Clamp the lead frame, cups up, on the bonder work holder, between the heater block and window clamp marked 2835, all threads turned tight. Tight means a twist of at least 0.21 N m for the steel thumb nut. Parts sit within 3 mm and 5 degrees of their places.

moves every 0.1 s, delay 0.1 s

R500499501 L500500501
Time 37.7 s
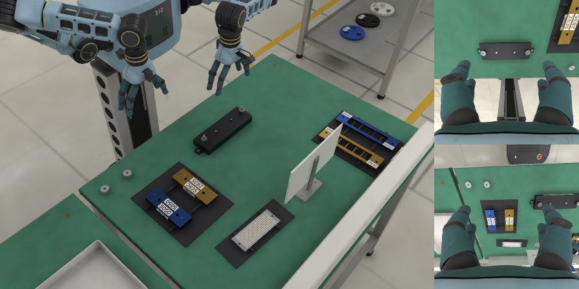C548 R447708478500600500571500570112t519434631i519566631m481566631r481434631e371642486 L509715508500600500429500430112t519566631i519434631m481434631r481566631e539678576

B504502499
B513508496
R501500501 L501500501 B525515493
B536522490
B544527488
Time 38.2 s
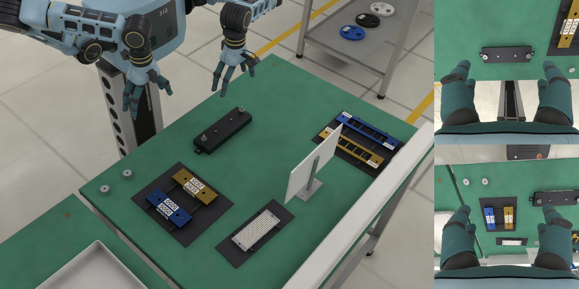C548 R452708476501600500572499569112t519434631i519566631m481566631r481434631e377642485 L515715505501600500428501431112t519566631i519434631m481434631r481566631e545678573

B549529487
B550529487
B546528487
B539524488
B530518491
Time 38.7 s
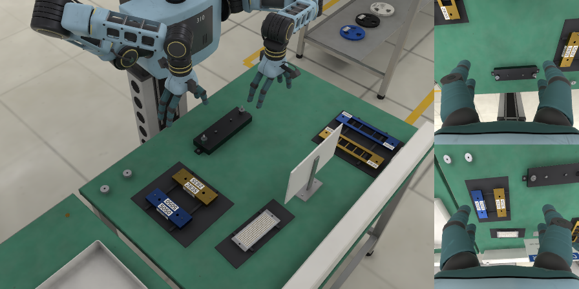C548 R479708466500600501576500565112t519434631i519566631m481566631r481434631e404642479 L544716491500600501424500435112t519566631i519434631m481434631r481566631e577678557

B519511495
hold
hold
hold
hold
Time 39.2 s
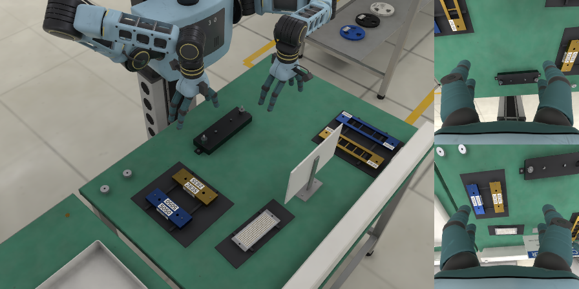C548 R483708465500600500576500565112t519434631i519566631m481566631r481434631e408642478 L547715489500600500424500435112t519566631i519434631m481434631r481566631e582678555

hold
hold
hold
hold
hold
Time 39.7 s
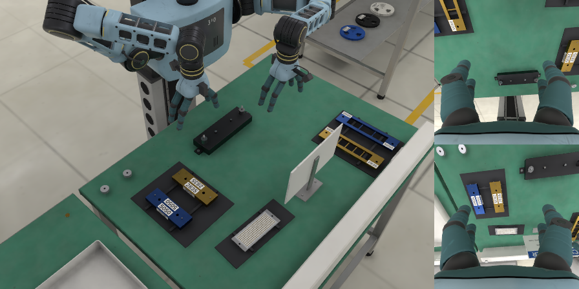C548 R483708464500600500576500565112t519434631i519566631m481566631r481434631e408642477 L548715489500600500424500435112t519566631i519434631m481434631r481566631e582678555

hold
hold
hold
R499499500
R494498494499502499500
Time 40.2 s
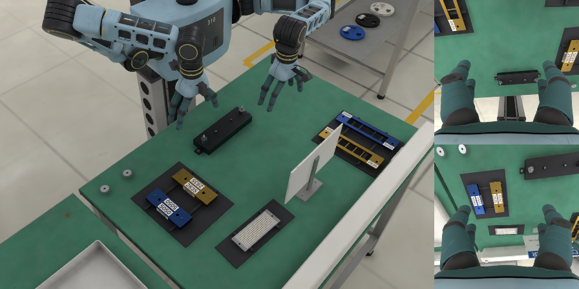C548 R483708464500600500576500565112t519434631i519566631m481566631r481434631e408642477 L547715489500600500424500435112t519566631i519434631m481434631r481566631e582678555

R486497483498505498500
R477497472497509496500
R467499462497511495500
R459504457498513494500
R454511456499513494500
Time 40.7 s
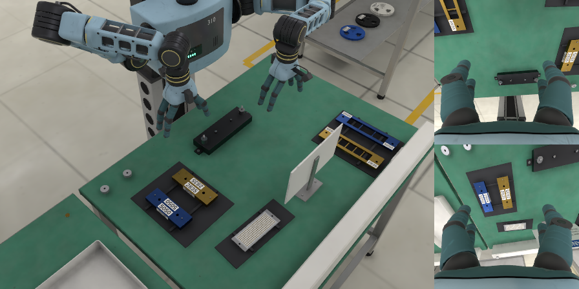C548 R474707454505600498583497556112t519434631i519566631m481566631r481434631e400647478 L547715489500600500424500435112t519566631i519434631m481434631r481566631e582678555

R453522460500512494500e461546499
R458533465502509495500e466554494
R468545474503505497500e475561488
R482553482504501499500e487564481
R498557491504495501500e499562476
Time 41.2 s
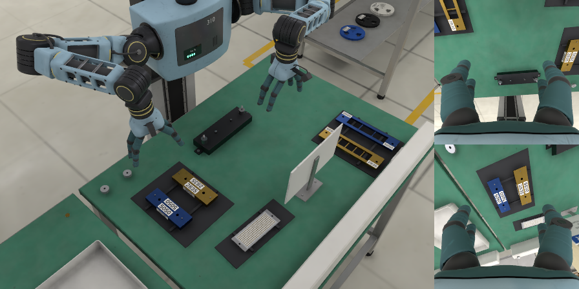C548 R456722437515599501589487544112t519434631i519566631m481566631r481434631e382673475 L547715489500600500424500435112t519566631i519434631m481434631r481566631e582678555

R512555498503490503500e511559470
R523550504501486505500
R529543506499484506500
R530535508497484507500e530532472 Le499500499
R528526507495485507500e530522476
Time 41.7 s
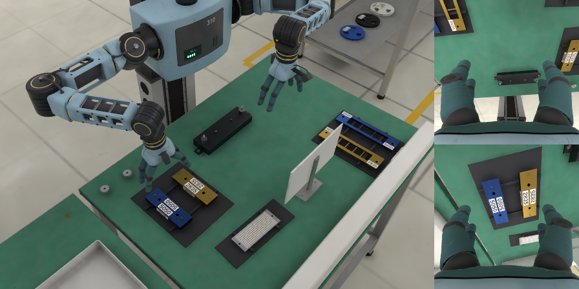C548 R463742437509599506581490558112t519434631i519566631m481566631r481434631e387692465 L547715489500600500424500435112t519566631i519434631m481434631r481566631e582678555

R523517506494486506500e526511481
R517511505495489505500e521508486
R510506504e512504492
R505502503498497502500
hold
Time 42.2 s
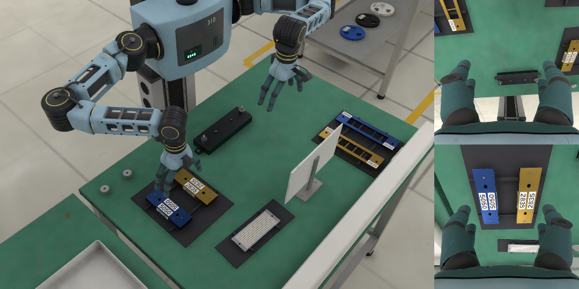C548 R471749438500600501571499571112t519434631i519566631m481566631r481434631e397698458 L547715489500600500424500435112t519566631i519434631m481434631r481566631e582678555

hold
R500500501
hold
R500500502t500507500i500493500m500493500r500507500 L502501502t500493500i500507500m500507500r500493500
R503502506t500512500i500488500m500488500r500512500 L509505505t500488500i500512500m500512500r500488500
R508505511500500499500t500511500i500489500m500489500r500511500 L519511508t500488500i500512500m500512500r500488500
R515511518t500511500i500489500m500489500r500511500 L534521513500499500500t500489500i500511500m500511500r500489500
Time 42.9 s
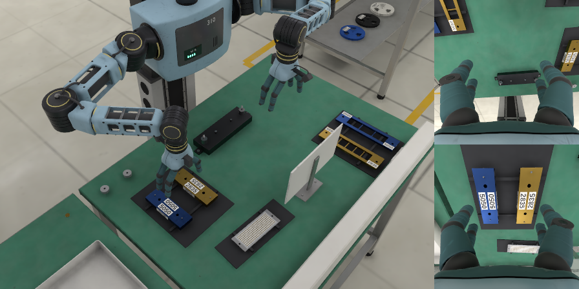C548 R472750439500600500570500571098t519443631i519557632m481557632r481442632e398699457 L549716489500600500424500435098t519557631i519442631m481442631r481558631e583679556

R520516524t500511500i500489500m500489500r500511500 L546529517500498500500t500489500i500511500m500511500r500489500
R522523525t500511500i500489500m500489500r500511500 L554533520500497500500t500499500i500502500m500502500r500498500
R519527522t500504500i500490500m500490500r500510500 L557535520t500493500i500512500m500512500r500488500
R511527514t500504500i500494500m500494500 L558535519500497500500t500496500i500504500m500504500r500496500
R505523508t500503500 L557536517r500496500
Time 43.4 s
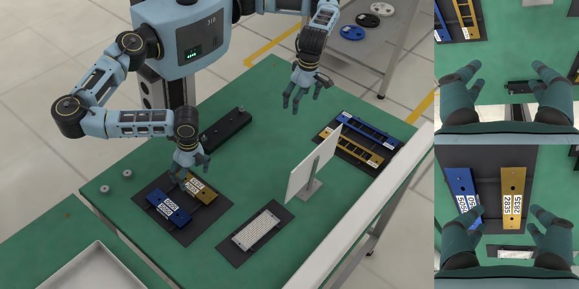C548 R480759448500600500570500571070t519457631i519543632m481543632r481457632e404704454 L570729496499600500426500433074t519545631i519455632m481455632r481545632e591687570

R501516503t500505500i500494500m500494500r500506500 L558536514500497499500t500495500i500507500m500507500r500493500
R500510502t500512499i500483498m500483498r500517498 L558537510500497499500t500489500i500517499m500517499r500484499
Rt500504499i500494499m500494499r500507499 L559536504499497499500t500501500i500499500m500499500r500501500
R499502501t500497500i500505500m500505500r500495500 L559536497499497499500
L556534485r500509500
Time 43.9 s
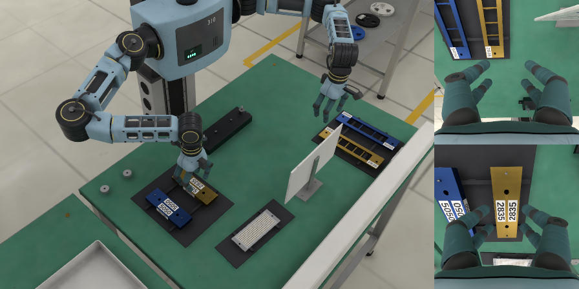C548 R481765449500600500570500571050t519465631i519532631m481532631r481469631e405705454 L595745499499600500429499430060t519539632i519463632m481463632r481537632e592694575

R499500500 L550534476500498499500
L538536475
Ri500501500 L524538481499499498500
L512532490499499498500
L504523496
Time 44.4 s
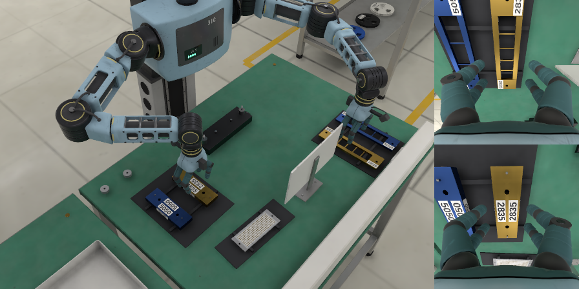C548 R481765449500600500570500571063t519460631i519540631m481540631r481460631e405705454 L613760491498600501430500428070t519543631i519457632m481457632r481543631e588699563

L500513499
L499506500
L499502500
hold
hold
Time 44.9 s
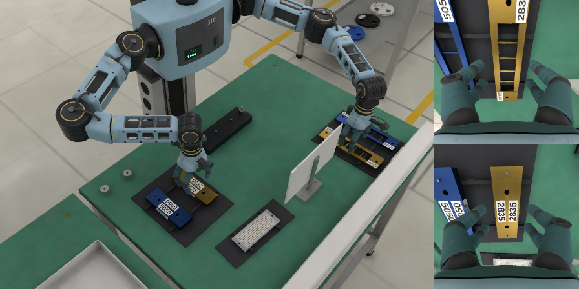C548 R481765449500600500570500571063t519460631i519540631m481540631r481460631e404705454 L614766490500600500431500428070t519543631i519457632m481457632r481543631e587702561

hold
hold
hold
R499499502 L499499502
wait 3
R500501501 L499500501
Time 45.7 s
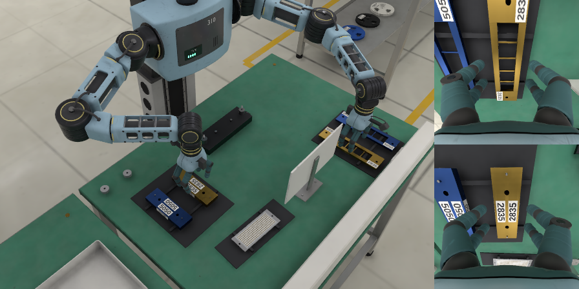C548 R481765449500600500570500571063t519460631i519540631m481540631r481460631e404705454 L614766490500600500431500428070t519543631i519457632m481457632r481543631e587702561

R500509501 L499508501
R501517501 L499517500
R501522501 L500522500
R501522501 L500522500
R500514501500500500500 L500514501
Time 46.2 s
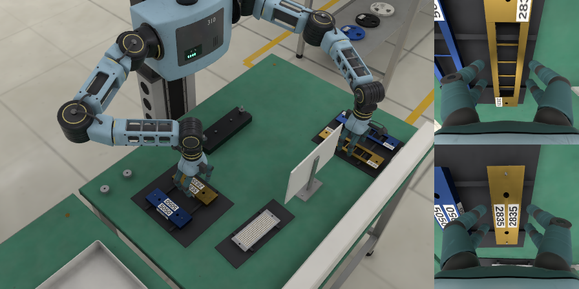C548 R481770449500600500570500571063t519460631i519540631m481540631r481460631e405707454 L614772490500600500431500428070t519543631i519457632m481457632r481543631e586704560

R499507501 L499507502
hold
Rt500506500i500495500m500495500r500505500 Lt500495500i500505500m500505500r500495500
Rt500512500i500489500m500489500r500511500 Lt500489500i500511500m500511500r500489500
Rt500512500i500488500m500488500r500512500 Lt500489500r500489500
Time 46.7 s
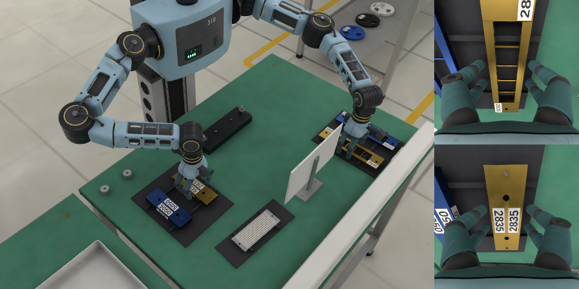C548 R481773449500600500570500571054t519466631i519536631m481536631r481464631e405708454 L614775490500600500431500428061t519538631i519461632m481461632r481539631e585705560

Rt500512500i500488500m500488500r500512500 Lt500489500i500511500m500511500r500488500
Rt500503499i500496499m500496499r500503499 Lt500497499i500504499m500504499r500496499
Rt500509498i500486497m500486497r500512497 Lt500492498i500515497m500514497r500487497
Rt500515495i500476493m500477493r500521493 Lt500485496i500525494m500524494r500478494
Rt500517495i500474492m500474492r500524492 Lt500484496i500526493m500526493r500476494
Li500525494m500525494
Rr500523493
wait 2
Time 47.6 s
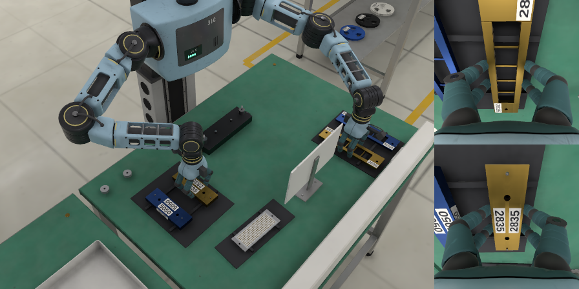C548 R481773449500600500570500571044t519471631i519531631m481531631r481471631e405708454 L614775489500600500431500428052t519534630i519465631m481465631r481534631e585705560

R500489501500499500500
R500478502500496500500
R502463506500486500500
R504454513500476500500
R509458527500468500500e511490493
R514469541500465500500
